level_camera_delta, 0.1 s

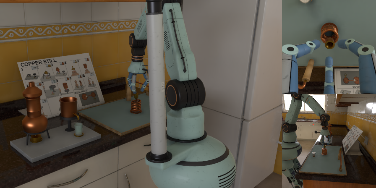R -8 499 1593, 0 100 0, -97 0 -24, 42, tips 0 -29 146, 25 15 147, -25 14 146. Base. Camera 630, 1 31 95, 100 -3 0

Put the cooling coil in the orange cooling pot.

R500502500500500500492t500504500i496497500m504498500 B500500500
